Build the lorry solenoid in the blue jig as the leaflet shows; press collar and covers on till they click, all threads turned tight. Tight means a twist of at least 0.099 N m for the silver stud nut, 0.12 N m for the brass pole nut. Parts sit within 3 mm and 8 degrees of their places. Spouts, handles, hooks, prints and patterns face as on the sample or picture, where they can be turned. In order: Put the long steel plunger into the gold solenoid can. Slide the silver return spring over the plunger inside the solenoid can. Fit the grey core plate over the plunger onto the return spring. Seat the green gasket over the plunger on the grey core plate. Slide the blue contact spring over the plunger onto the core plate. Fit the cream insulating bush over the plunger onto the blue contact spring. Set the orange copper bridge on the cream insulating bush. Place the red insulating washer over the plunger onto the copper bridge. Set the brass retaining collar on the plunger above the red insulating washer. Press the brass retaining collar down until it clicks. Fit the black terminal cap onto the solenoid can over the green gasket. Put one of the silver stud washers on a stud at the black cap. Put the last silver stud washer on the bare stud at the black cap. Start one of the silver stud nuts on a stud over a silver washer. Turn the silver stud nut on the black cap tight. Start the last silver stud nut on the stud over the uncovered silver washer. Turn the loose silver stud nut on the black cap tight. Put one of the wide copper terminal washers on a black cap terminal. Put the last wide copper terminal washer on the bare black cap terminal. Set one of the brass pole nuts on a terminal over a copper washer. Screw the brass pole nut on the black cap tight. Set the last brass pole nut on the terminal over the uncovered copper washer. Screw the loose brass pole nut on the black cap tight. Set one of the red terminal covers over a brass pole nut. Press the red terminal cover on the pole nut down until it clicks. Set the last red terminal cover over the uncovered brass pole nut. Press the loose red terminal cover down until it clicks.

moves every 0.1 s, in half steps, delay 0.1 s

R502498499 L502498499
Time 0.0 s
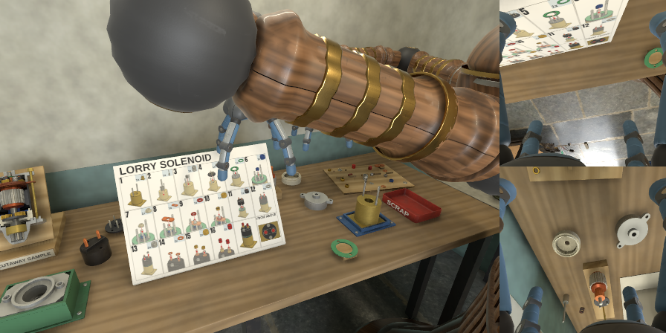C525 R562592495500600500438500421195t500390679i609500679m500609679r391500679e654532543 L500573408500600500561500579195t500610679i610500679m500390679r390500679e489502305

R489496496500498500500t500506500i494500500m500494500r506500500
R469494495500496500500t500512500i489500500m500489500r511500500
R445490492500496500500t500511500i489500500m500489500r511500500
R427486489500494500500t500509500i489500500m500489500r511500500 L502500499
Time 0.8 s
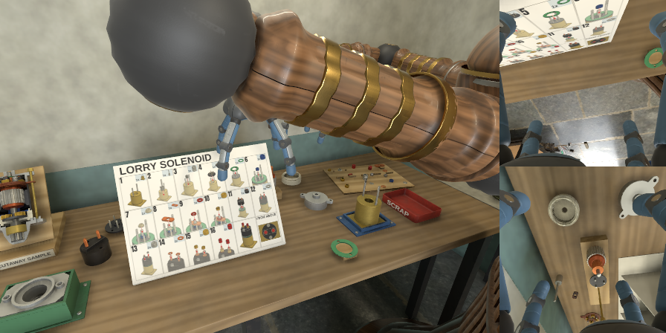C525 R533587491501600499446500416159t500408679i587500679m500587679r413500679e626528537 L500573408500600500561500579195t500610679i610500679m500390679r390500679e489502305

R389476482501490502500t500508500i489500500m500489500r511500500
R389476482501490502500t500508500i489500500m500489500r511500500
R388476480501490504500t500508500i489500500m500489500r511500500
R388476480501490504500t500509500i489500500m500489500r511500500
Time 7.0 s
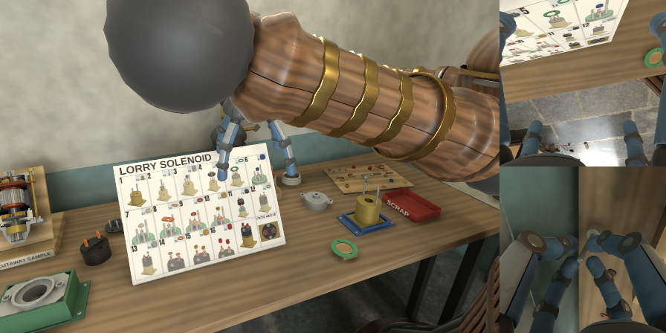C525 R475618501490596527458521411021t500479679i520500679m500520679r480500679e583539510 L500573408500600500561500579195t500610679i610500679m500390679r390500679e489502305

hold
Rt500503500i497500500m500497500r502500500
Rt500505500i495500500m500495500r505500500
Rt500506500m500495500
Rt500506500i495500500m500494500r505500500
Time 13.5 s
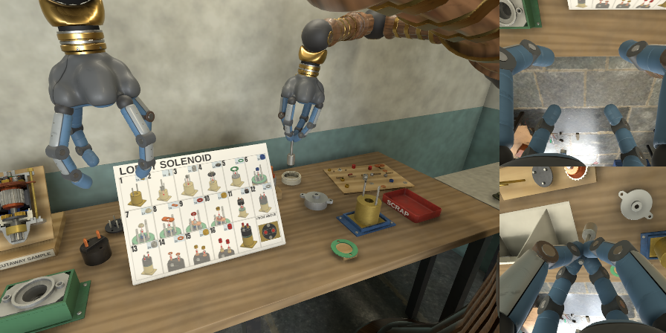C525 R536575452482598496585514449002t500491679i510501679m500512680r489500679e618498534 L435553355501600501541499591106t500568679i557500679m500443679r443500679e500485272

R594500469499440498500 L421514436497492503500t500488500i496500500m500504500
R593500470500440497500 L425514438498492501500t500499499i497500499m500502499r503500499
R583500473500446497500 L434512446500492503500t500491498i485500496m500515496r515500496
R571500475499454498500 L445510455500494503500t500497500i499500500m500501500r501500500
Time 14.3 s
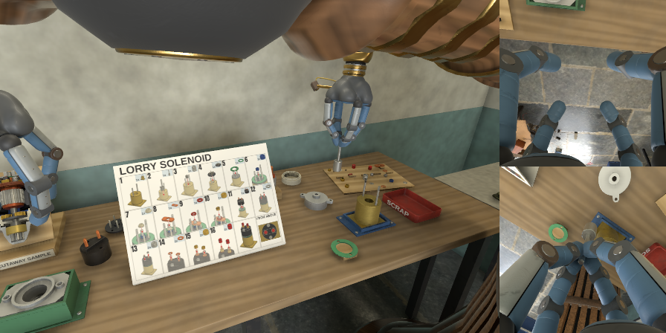C525 R566575442489598486598513514002t500491679i510501679m500512680r489500679e630500539 L409559333500600500532500595084t500553679i551500679m500449679r449500679e497490276

hold
hold
L503496500500500500500
Ri479501486m500474483r523500485
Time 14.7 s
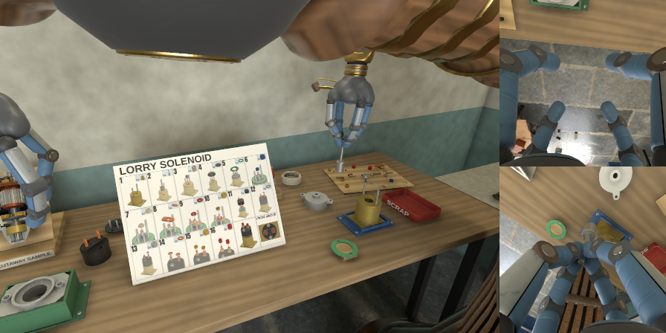C525 R566576442489598485598513515002t500491679i510501679m500512680r489500679e630500539 L409559333500600500532500595083t500552679i551500679m500449679r449500679e497490276

B499502497
B498507487
B496514473
B494521460
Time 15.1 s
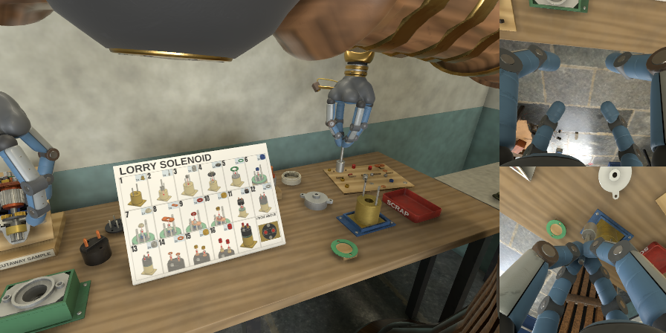C525 R567576442489598486598513512002t500491679i510500679m500512680r489501679e636500536 L407559338500600500535500594083t500552679i551500679m500449679r449500679e492490279

B492528449
B491533440
B490536432
B490538428
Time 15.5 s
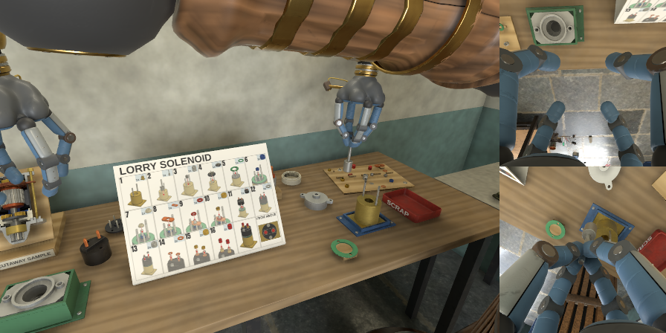C525 R574576441487598488599513496002t500491679i510500679m500512680r489501679e659500522 L399559365500600500550500587083t500552679i551500679m500449679r449500679e472490294

B490540426
B490539427
B490536431
B491532439
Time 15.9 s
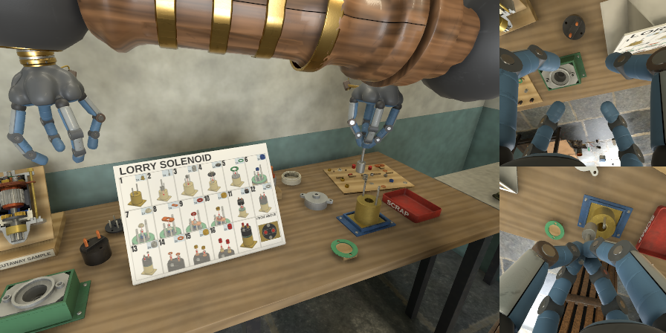C525 R583576439484598491596513474002t500491679i510500679m500512680r489501679e684500499 L396559403500600500568500574083t500552679i551500679m500449679r449500679e451490318

B493528448
B494522458
B495515471
B497507485
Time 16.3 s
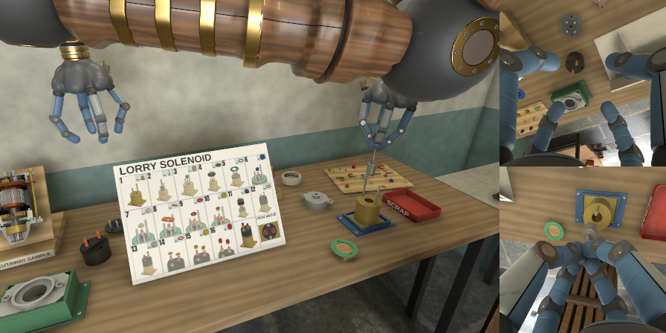C525 R589576436483598493591513460002t500491679i510500679m500512680r489501679e696500483 L398559428500600500578500563083t500552679i551500679m500449679r449500679e442490334

hold
hold
hold
hold
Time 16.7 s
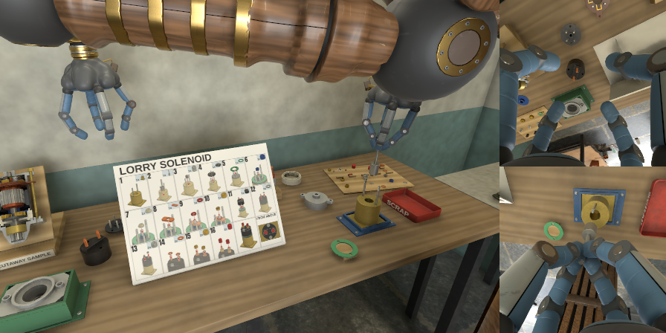C525 R590576436483598493590513459002t500491679i510500679m500512680r489501679e697500482 L399559431500600500579500562083t500552679i551500679m500449679r449500679e441490334

Rt500515491m499474483r523499485
hold
hold
hold
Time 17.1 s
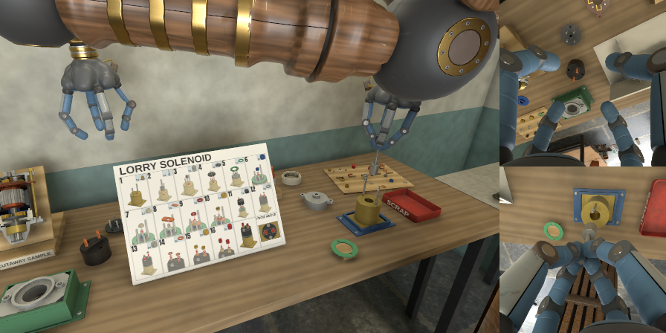C525 R589576436483598493590513459002t500491679i510500679m500512680r489500679e697500482 L399559430500600500579500562083t500552679i551500679m500449679r449500679e441490334

R502500499
R502512494
R502526492501500498500
R502540492
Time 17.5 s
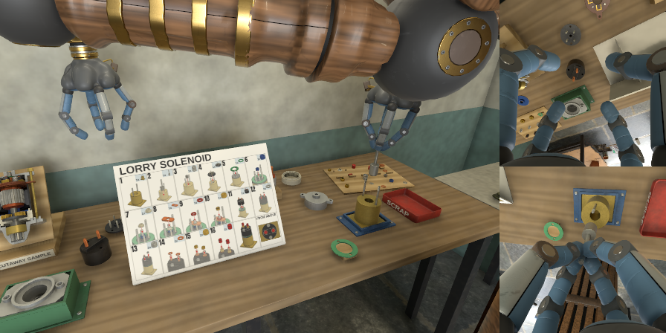C525 R589578435483598493590513459002t500491679i510500679m500512680r489500679e695501483 L399559431500600500579500562083t500552679i551500679m500449679r449500679e441490334

R502548494
R503550497
R504546499
R504534499
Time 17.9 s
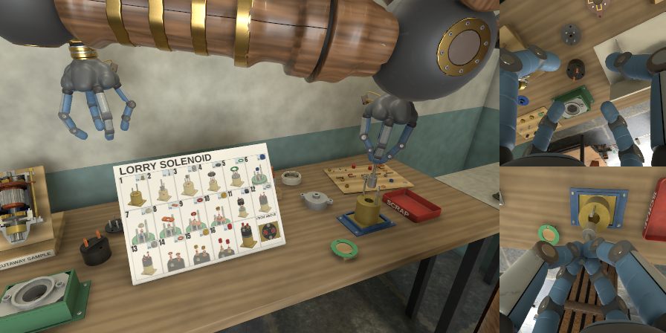C525 R589588434484599493590512459002t500491679i510500679m500512680r489500679e694508483 L399559431500600500579500562083t500552679i551500679m500449679r449500679e441490334

R503520497
R503508497
hold
hold
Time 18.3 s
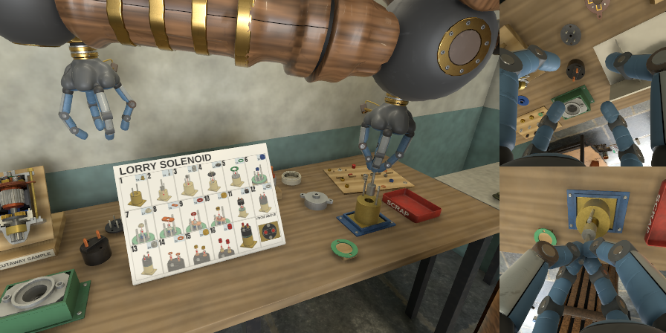C525 R589593434484599494590512459002t500491679i510500679m500512680r489500679e694510483 L399559430500600500579500562083t500552679i551500679m500449679r449500679e441490334

hold
hold
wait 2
R502500499
R502506501
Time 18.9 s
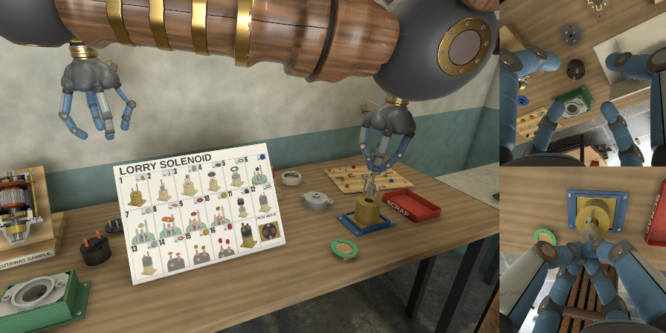C525 R589593434484599494590512459002t500491679i510500679m500512680r489500679e694510483 L399559431500600500579500562083t500552679i551500679m500449679r449500679e441490334

R502510501
R502510499501500498500
R502508499
R502508499500500500500
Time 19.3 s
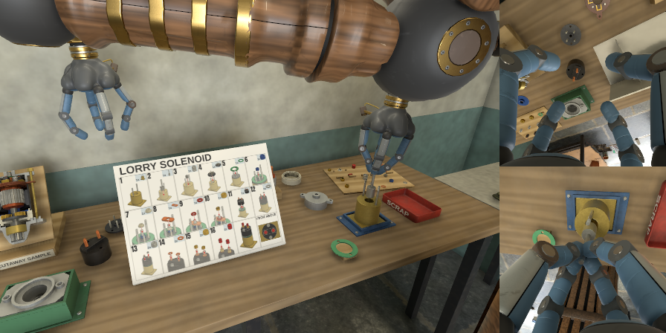C525 R589595434485599494590511459002t500491679i510500679m500512680r489500679e693511483 L399559431500600500579500562083t500552679i551500679m500449679r449500679e441490334

R502508499
R504508499
R504508499
R502506499
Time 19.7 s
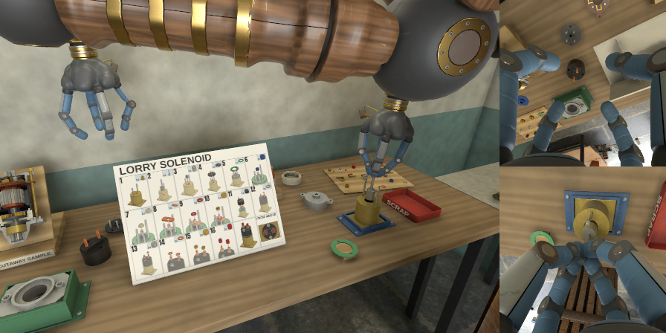C525 R590597435485599494590511459002t500491679i510500679m500512680r489500679e694513483 L399559431500600500579500562083t500552679i551500679m500449679r449500679e441490334

R501504498
R502502499
R502502499
R502504499
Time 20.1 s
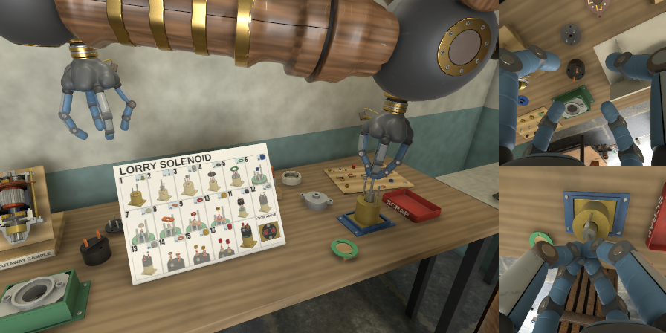C525 R589599435485599494590511459002t500491679i510500679m500512680r489500679e693513483 L399559431500600500579500562083t500552679i551500679m500449679r449500679e441490334

R502504499
hold
hold
hold
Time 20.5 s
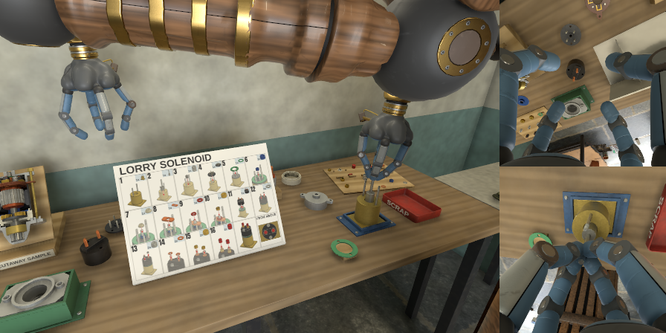C525 R589599435485599494590511459002t500491679i510500679m500512680r489500679e693514483 L399559431500600500579500562083t500552679i551500679m500449679r449500679e441490334

R502510499
R502522499
R502526499i479502487m500473483
R502526499
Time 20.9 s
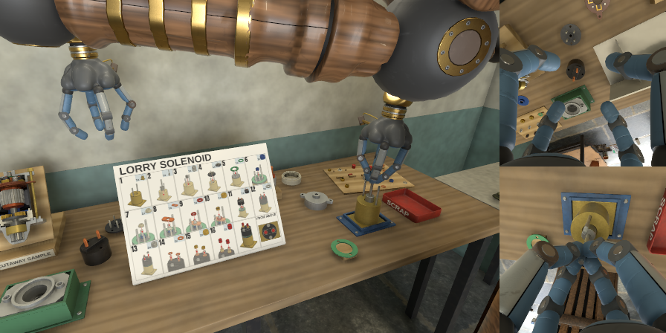C525 R589603435485599494590511459002t500491679i510500679m500512680r489500679e693516483 L399559430500600500579500562083t500552679i551500679m500449679r449500679e441490334

R503528497
R502526499
R504526499
R504526499
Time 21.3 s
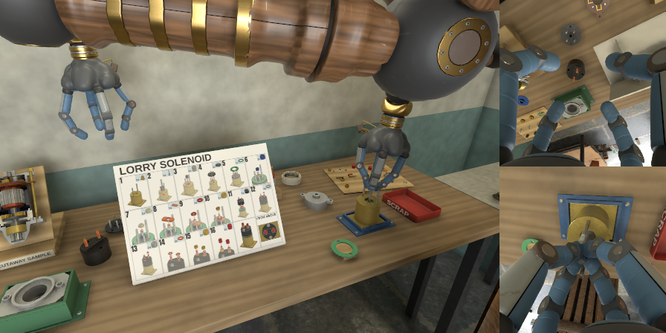C525 R589610435485599494591511459002t500491679i511501679m500512680r489500679e693520482 L399559430500600500579500562083t500552679i551500679m500449679r449500679e441490334

R502520499
R502514499
R502508499
R502504499
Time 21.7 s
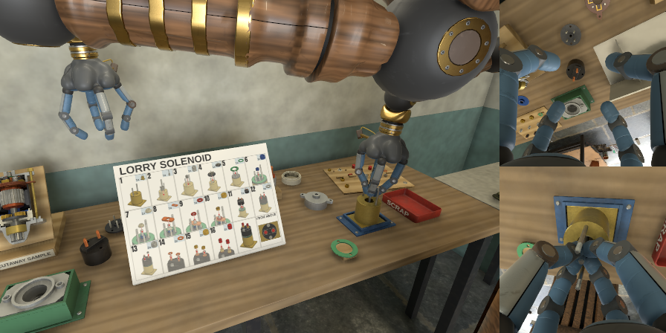C525 R590614435485599494590511459002t500491679i511501679m500512680r489500679e693523482 L399559431500600500579500562083t500552679i551500679m500449679r449500679e441490334

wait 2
R502500499t500511494i484501490m499479487r518499489
Rt500504498i494501497m500493496r506500497
Rt500499500i501500500m500501500r499500500
Rt500499500i501500500m500501500r499500500
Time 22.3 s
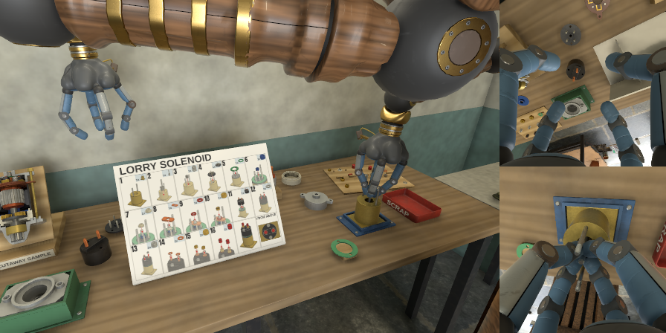C525 R589614435485599494590511459003t500490680i511500679m500512680r488500679e693523482 L399559430500600500579500562083t500552679i551500679m500449679r449500679e441490334

Rt500498499i502500499m500502499r499500499
Rt500498499i502500499m500502499r498500499
Rt500494499i506500499m500505499r495500499
Rt500492500i507500500m500506500r492500500
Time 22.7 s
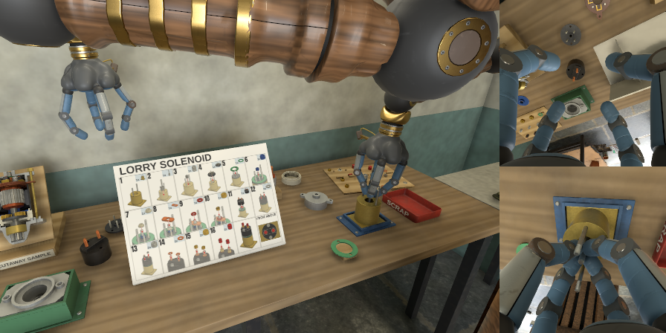C525 R590614435485599494590511459010t500486679i514500678m500515679r485500679e693523482 L399559431500600500579500562083t500552679i551500679m500449679r449500679e441490334

Rt500495500i505500500m500504500r495500500
Ri502500501r498500501
R502498499
R502494499501500496500r501500500
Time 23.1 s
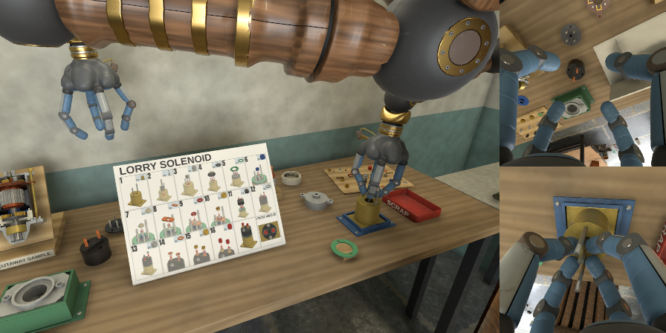C525 R590614435485599494590511459019t500481679i519500679m500519679r480500679e693523482 L399559430500600500579500562083t500552679i551500679m500449679r449500679e441490334

R501486498502500492500
R499476498505500489500
R499470498506500485500
R499464496507502483500
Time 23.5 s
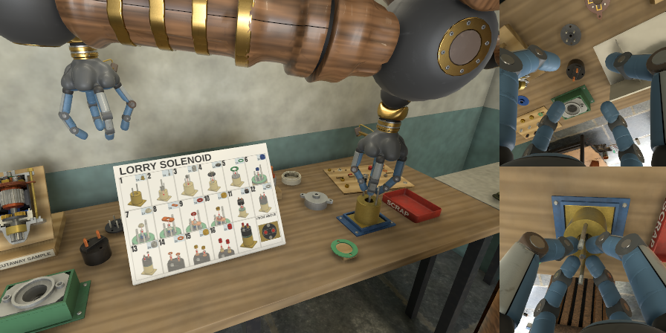C525 R589610434493600497591505459019t500481679i519500679m500519679r481500679e685518484 L399559431500600500579500562083t500552679i551500679m500449679r449500679e441490334

R499460496506502485500
R501460496505500491500
R503462503t500498500i503500500m500502500r497500500
R510458517t500495500i506500500m500505500r495500500
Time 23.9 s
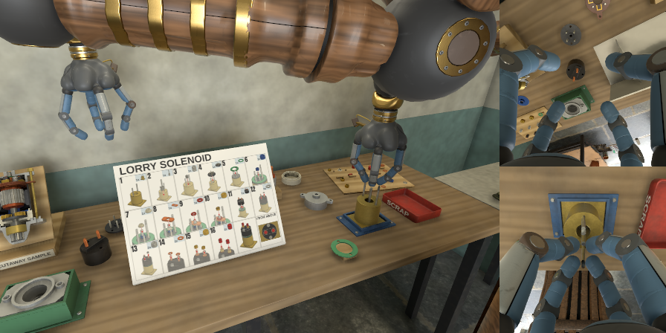C525 R589601434500600500591500459019t500481679i519500679m500519679r481500679e678511486 L399559430500600500579500562083t500552679i551500679m500449679r449500679e441490334

R517456536500504500500
R525478565500512500500
R534506591500518500500
R537526602498520499500
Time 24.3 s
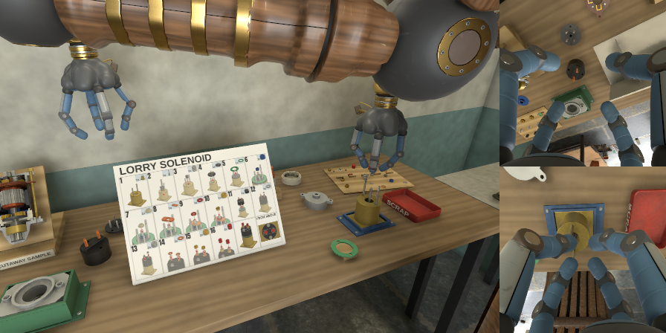C525 R594597448500600500587500452028t500476679i524500679m500524679r476500679e690506484 L399559430500600500579500562083t500552679i551500679m500449679r449500679e441490334

R536536604500522500500
R536540604502522501500
R537540602502522501500
R538542600502522501500
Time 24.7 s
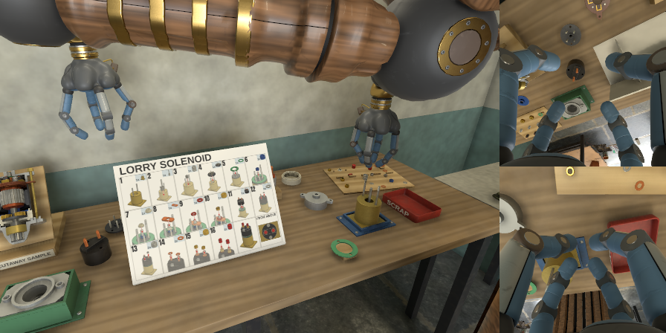C525 R601605471500600499578499438028t500476679i525500679m500524679r476500679e702509480 L399559431500600500579500562083t500552679i551500679m500449679r449500679e441490334

R538544600502520501500
R536546598502520501500e517534490
R533544593502520501500
R528542577502518501500
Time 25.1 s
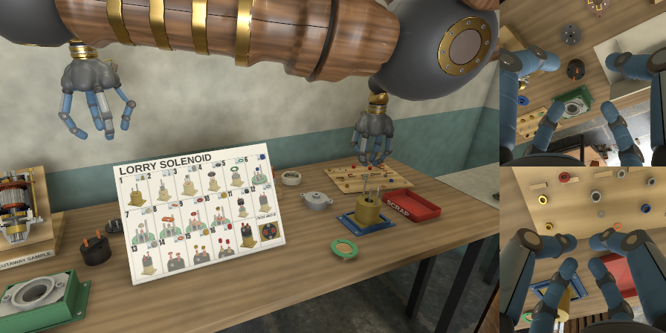C525 R609615493500600499568499426028t500476679i525500679m500524679r476500679e708515478 L399559431500600500579500562083t500552679i551500679m500449679r449500679e441490334

R522538561504514501500
R514534537504508501500
R509528519
R505514506
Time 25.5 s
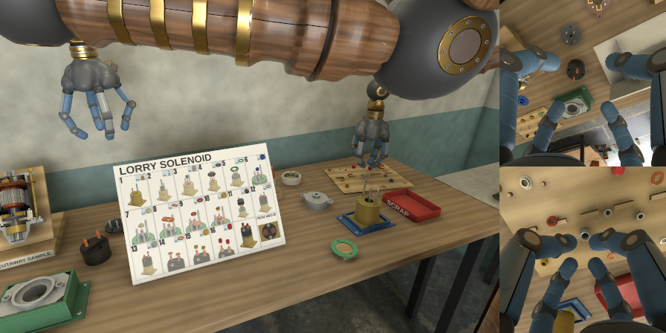C525 R612623503500600500563500422028t500476679i525500679m500524679r476500679e709520477 L399559431500600500579500562083t500552679i551500679m500449679r449500679e441490334

hold
hold
R503514497
R506530495
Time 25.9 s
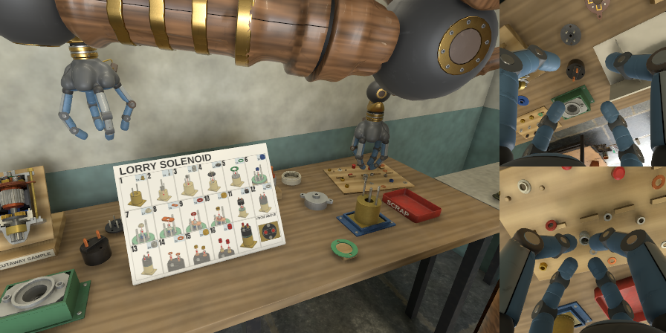C525 R612625503500600500563500422028t500476679i525500679m500524679r476500679e709521477 L399559430500600500579500562083t500552679i551500679m500449679r449500679e441490334

R506540493
R506542495
R503534497
R502524499
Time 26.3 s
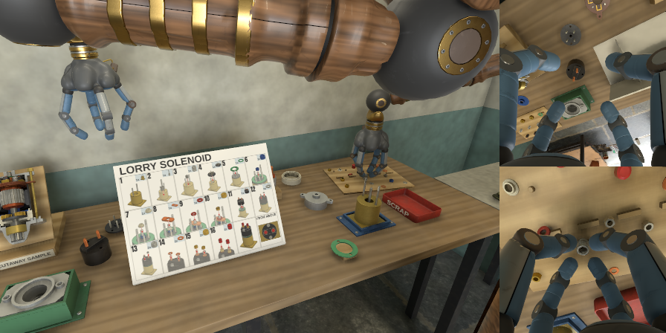C525 R613634502500600500563500422028t500476679i525500679m500524679r476500679e708526477 L399559431500600500579500562083t500552679i551500679m500449679r449500679e441490334

R502512499
R502506499
hold
hold
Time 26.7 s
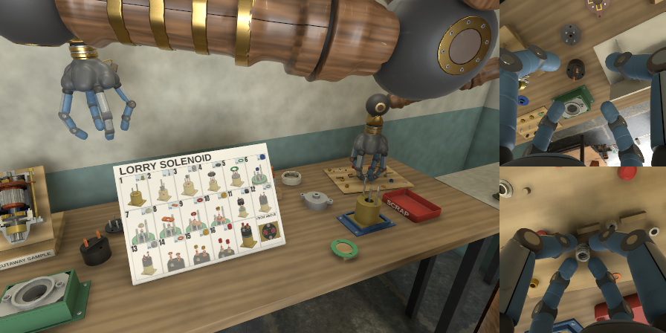C525 R613636502500600500563500422028t500476679i525500679m500524679r476500679e707527477 L399559430500600500579500562083t500552679i551500679m500449679r449500679e441490334

Rt500503500i497500500m500497500r503500500
Rt500506500i494500500m500494500r505500500
R502500499
Rt500506500i494500500m500494500r505500500
Rt500506500i494500500m500494500r505500500
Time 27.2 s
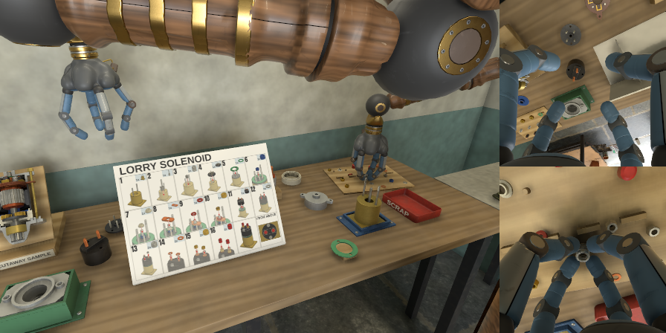C525 R613636502500600500563500422017t500482679i519500679m500519680r481500679e707527477 L399559431500600500579500562083t500552679i551500679m500449679r449500679e441490334

Rt500501500i494500500m500499500r505500500
Rt500503498i496500497m500495497r503500498
Rt500507496i491500494m500489494r508500495
Rt500511494i486500491m500484491r513500492
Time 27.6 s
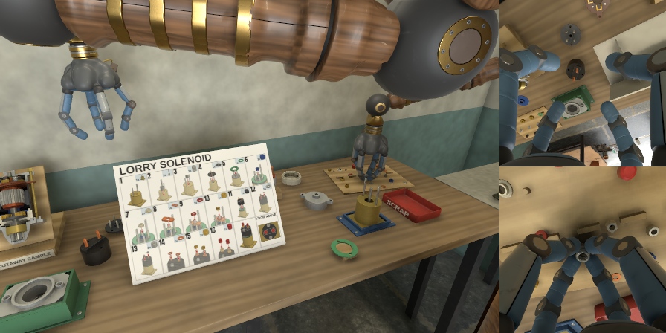C525 R613636502500600500563500422015t500483679i517500679m500518680r482500679e707527477 L399559430500600500579500562083t500552679i551500679m500449679r449500679e441490334

Rt500512493i484500491m500483490r515500491
Rt500511494
R502492499
R502486499m501484491
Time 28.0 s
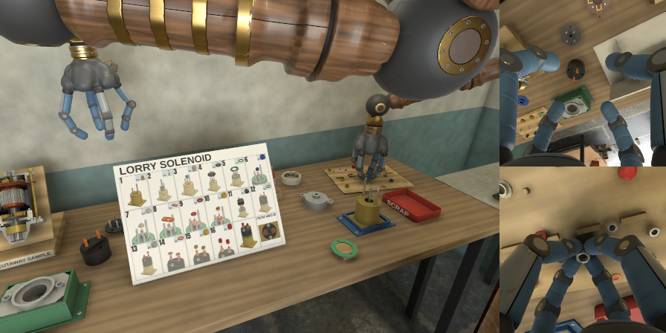C525 R613635502500600500563500422013t500484679i517500679m500517679r483500678e707527477 L399559431500600500579500562083t500552679i551500679m500449679r449500679e441490334

R502478499
R502472499
R502468499
R502468499
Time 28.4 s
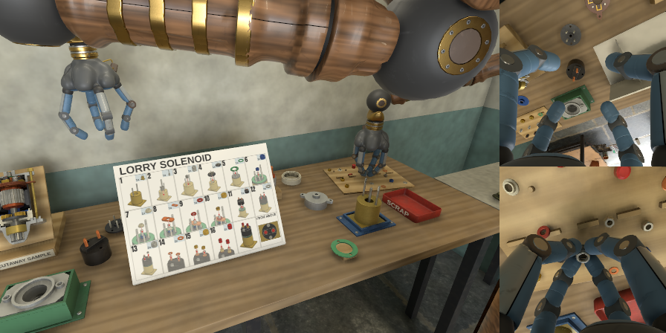C525 R613630502500600500563501422013t500484679i517500679m500517679r483500678e708523477 L399559431500600500579500562083t500552679i551500679m500449679r449500679e441490334

R502478501
hold
R501498498498500499500
hold
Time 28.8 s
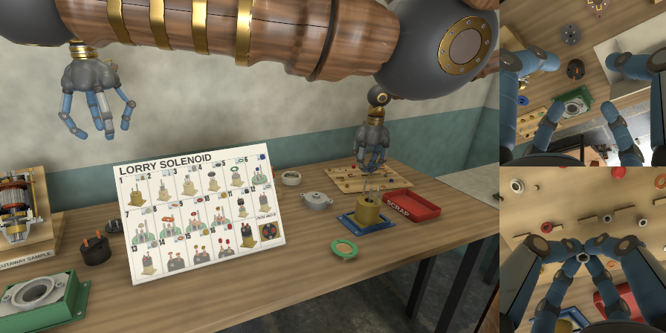C525 R613627502500600500563500422013t500484679i517500679m500517679r483500678e709522477 L399559430500600500579500562083t500552679i551500679m500449679r449500679e441490334

hold
R503478497
R502456492
R495436474500496500500
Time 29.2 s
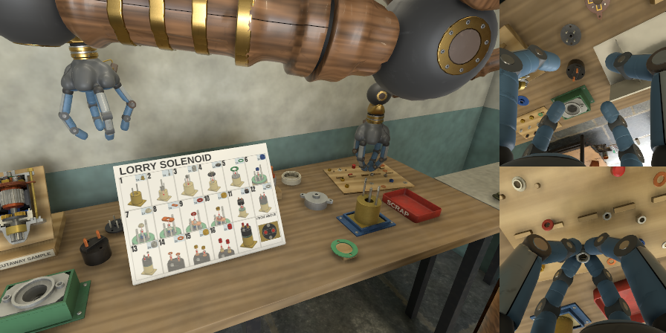C525 R613623501500600500563500422013t500484679i517500679m500517679r483500678e709519477 L399559431500600500579500562083t500552679i551500679m500449679r449500679e441490334

R485426450500490500500
R472426423500484500500
R466436401500480500500
R462450387500476500500e467480513
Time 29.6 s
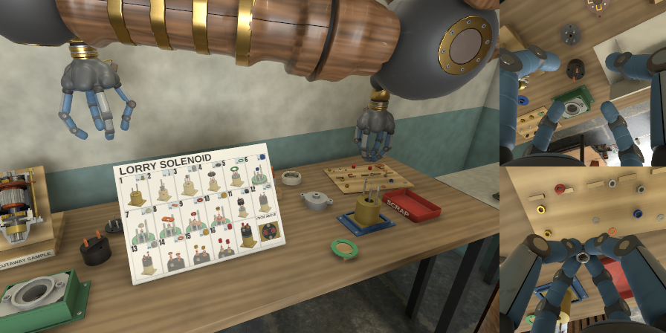C525 R607607486500600501571501429013t500484679i517500679m500517679r483500678e708510478 L399559430500600500579500562083t500552679i551500679m500449679r449500679e441490334

R463460383498476499500e460490516
R459466382498476499500e444494519
R459466382498476499500
R460470380498476499500
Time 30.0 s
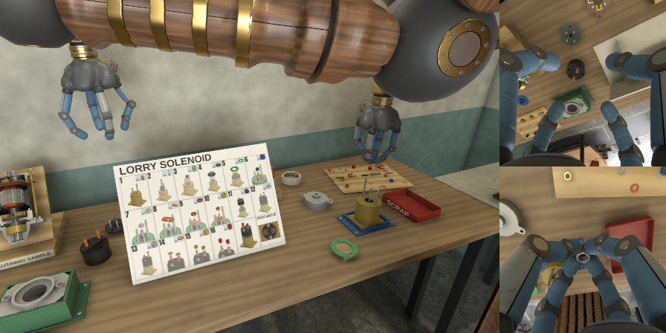C525 R598599460500600501583501443013t500484679i517500679m500517679r483500678e698507482 L399559430500600500579500562083t500552679i551500679m500449679r449500679e441491334

R461472383498478499500
R466482394498480499500
R473492413498484501500
R483508445498492501500
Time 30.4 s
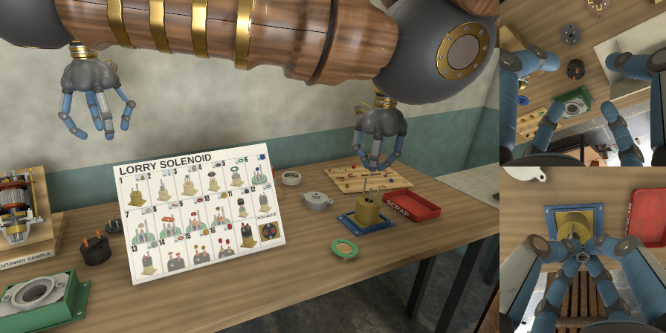C525 R590595438500600501590500456013t500484679i517500679m500517679r483500678e681506486 L399559430500600500579500562083t500552679i551500679m500449679r449500679e441491334

R493520475
R501516490
hold
R502500499
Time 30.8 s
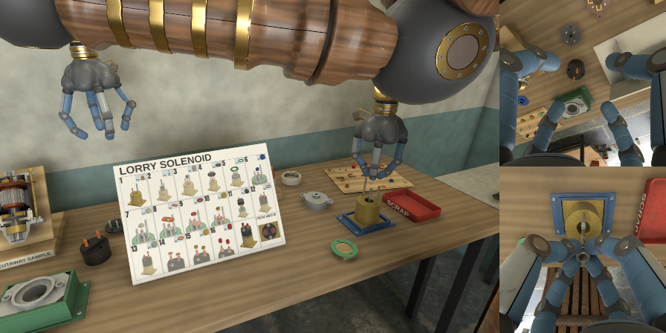C525 R589598434500600500590500457013t500484679i517500679m500517679r483500678e677509486 L399559431500600500579500562083t500552679i551500679m500449679r449500679e441491334

hold
hold
hold
Ri485499492r513501493
hold
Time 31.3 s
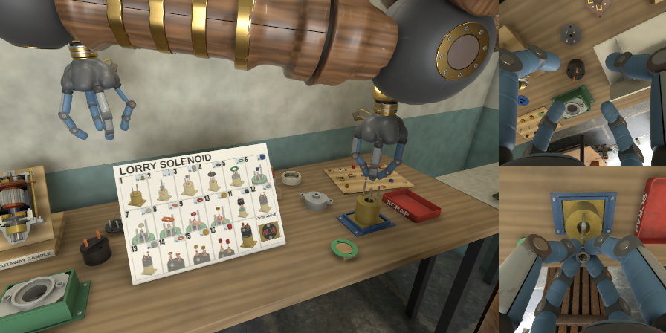C525 R589598434500600500590500457013t500484679i517500679m500517679r483500678e677509486 L399559430500600500579500562083t500552679i551500679m500449679r449500679e441491334

hold
R504512499
R504526499
R502528499
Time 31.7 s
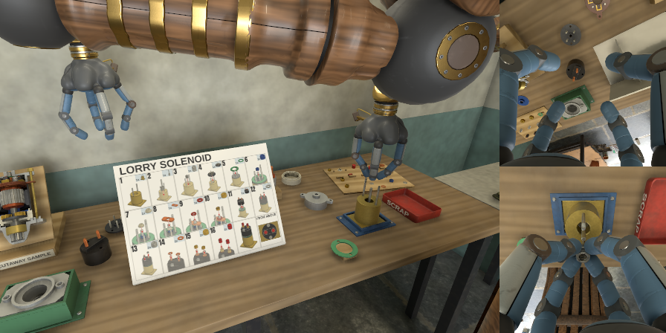C525 R589600435500600500590500457013t500484679i517500679m500517679r483500678e677510486 L399559430500600500579500562083t500552679i551500679m500449679r449500679e441491334

R502524499500498500500
R502518499
R502512499
R502506499
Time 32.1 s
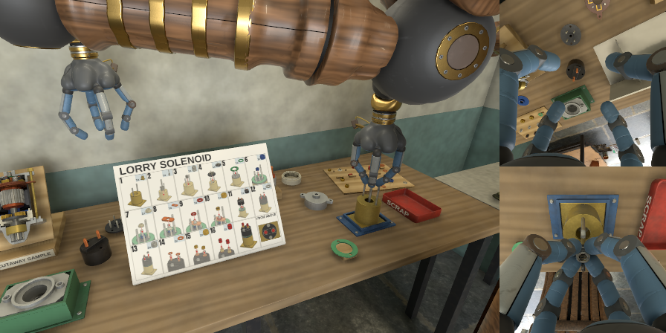C525 R589605434500600500591500458013t500484679i517500679m500517679r483500678e677513486 L399559431500600500579500562083t500552679i551500679m500449679r449500679e441491334

R502504499
R502504499
R502504499
R502506499
